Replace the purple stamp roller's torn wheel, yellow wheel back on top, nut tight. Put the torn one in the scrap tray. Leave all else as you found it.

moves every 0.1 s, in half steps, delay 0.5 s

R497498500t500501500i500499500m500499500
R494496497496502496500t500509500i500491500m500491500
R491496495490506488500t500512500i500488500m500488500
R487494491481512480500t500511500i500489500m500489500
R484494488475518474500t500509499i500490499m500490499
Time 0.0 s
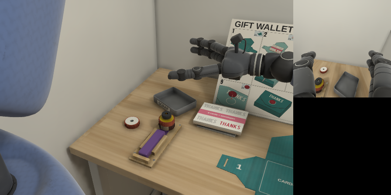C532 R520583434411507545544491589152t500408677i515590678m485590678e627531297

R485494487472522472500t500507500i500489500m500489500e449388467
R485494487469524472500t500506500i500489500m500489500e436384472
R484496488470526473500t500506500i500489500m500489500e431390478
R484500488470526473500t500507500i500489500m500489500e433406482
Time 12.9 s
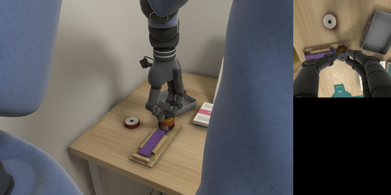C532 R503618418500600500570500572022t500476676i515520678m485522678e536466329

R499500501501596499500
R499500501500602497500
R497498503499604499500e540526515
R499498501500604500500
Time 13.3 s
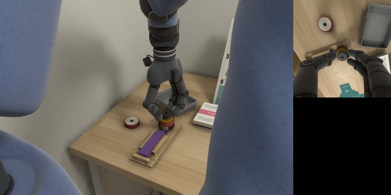C532 R503618418500600500583500555032t500472676i515526678m485527678e538467330

R497498500500604500500
R499498501500604500500e538530515
R499500501499604499500
R497500500499604499500
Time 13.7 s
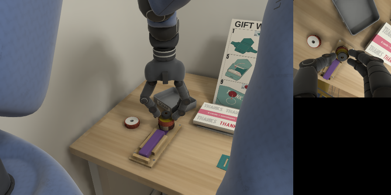C532 R504618419500600500599500487033t500472676i515527678m485527678e548472332

R500500500499604499500e535534515
R500498500500602500500
R497498500501600499500
R499500499499598499500e526530516
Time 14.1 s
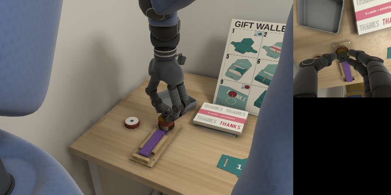C532 R504618419500600500561500421033t500472676i515527678m485527678e557478334

R499500499499598499500
R499498499499600499500
R500500497499600499500e525530512
R499500499500598500500
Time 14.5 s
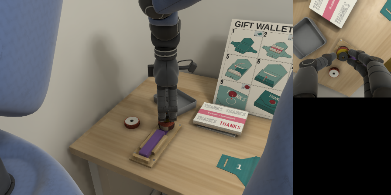C532 R504618419499600500489500401033t500472676i515527678m485527678e565485337

R497498497500598500500
R497498497499598499500e520530513
R497500497499600499500
R496500499499600499500e518530513
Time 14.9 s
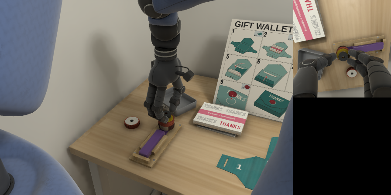C532 R504618419500600500425500434033t500472676i515527678m485527678e571492340

R496498499500600500500
R496498499500598500500e516528512
R497498497499598499500
R496500499499600499500
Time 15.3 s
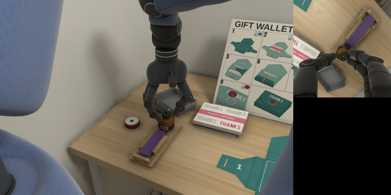C532 R505618419500600500400500501033t500472676i515527678m485527678e576498341

R494500500500596500500t500505500i500495500m500495500e507518507
R496500499500582500500t500509500i500491500e491486495
R496496499500564497500t500504500i500495500
R496496499499542499500i500496500m500495500
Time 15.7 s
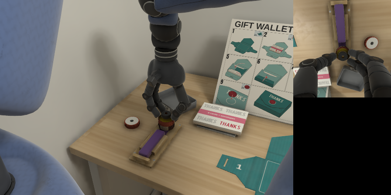C532 R504618418499600500427499568033t500472676i515527678m485527678e580504344

R497498500500524500500t500498500i500501500m500495500e506508500
R499500499500514500500t500501500i500499500m500499500
R497498497500508500500t500512496i500492497m500494497
Rt500519493i500486495m500489495
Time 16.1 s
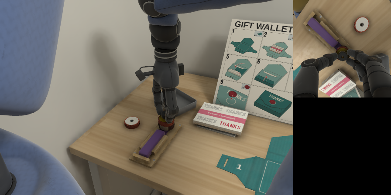C532 R504619418500600500484500599023t500477676i515522678m485523678e581506345

R497498500t500514495i500489496m500490496
Rt500514495i500488496m500490497
hold
Rt500515494i500487495m500489496
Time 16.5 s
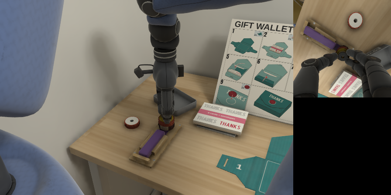C532 R504619418500600500502500600022t500476676i515521678m485520678e581506345

R497498500500492500500t500513495i500488496m500491497
R499498499500470500500t500511496i500490497m500492498
R500498500500444500500t500509497i500491497m500494498e493484493
R499496501500422500500
R499496501500408500500t500510497m500493498
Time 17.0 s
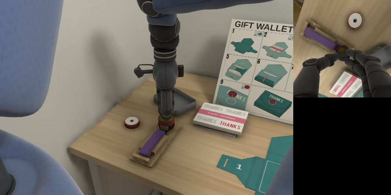C532 R504619418500600500502500600017t500480676i515520677m485519677e581506345

R500498500500402500500t500511496i500490497e485474489
R500498500501400501500
R499496501501400501500e481470488
R499496501500400500500t500510496
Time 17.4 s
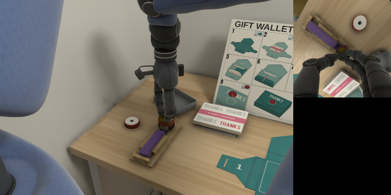C532 R504619418500600500481500598017t500479676i515520677m485519677e580505344

R499496501501402499500i500491497
R499498501500402500500e478474491
R499498501500400500500
R496498502500400500500e473472491
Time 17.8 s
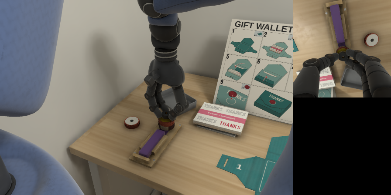C532 R504619418500600500422500562018t500479676i515520678m485519677e577499342

R497496503500402500500
R497496503500402500500e471472490
R496496502501402501500
R496498502501400501500e470472491
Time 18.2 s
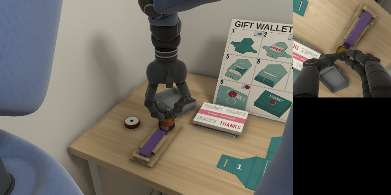C532 R505619419500600500400500493018t500479676i515520678m485519677e572492340

R496498502500398500500
R494496500501396499500
R494496500501396501500e464474489
R496496499501396501500
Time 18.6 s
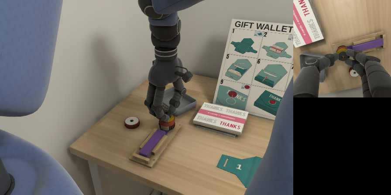C532 R504618419500600499431500428018t500480676i515520678m485519677e565486338

R497496500500398500500
R497496500500398500500e459474492
R494496500500396500500
R496496499501396501500
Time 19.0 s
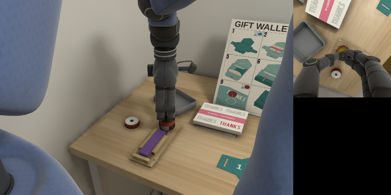C532 R504619419500600500499500400018t500480676i515520678m485519678e558480336

R499496499501396501500e458478489
R499496499500396500500
R497496497501396499500
R497496497501396501500e456482489
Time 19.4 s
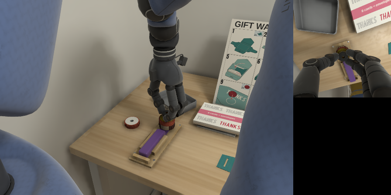C532 R503619419500600499569500427018t500480676i515520678m485519678e549473333

R500498497500402500500e469488493
R500498497500418500500e511504502
R499498499500440500500t500506498i500494498m500496499e546516509
Rt500501500i500498500m500499500
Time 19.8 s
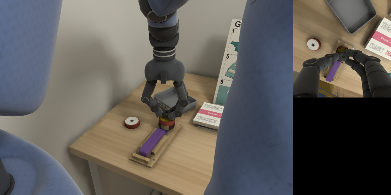C532 R503618419500600500600500496018t500480676i515520678m485519678e539468331

R499498499500498500500t500499500i500501500m500501500
R496496499500508500500t500498500i500503500m500503500
R497498500500518500500t500497500i500504500m500504500
R499498501500540500500t500496500i500505500m500506500
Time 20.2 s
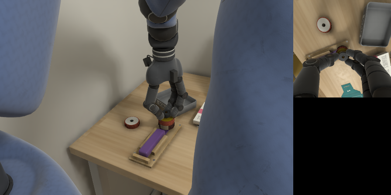C532 R503618418500600500579500562018t500480676i515520678m485519678e534466329

R499498501500562500500t500496500m500505500
R499498501500584500500t500497500i500503500m500504500
R496500502499598499500t500498500
R497500500499602499500e538528515
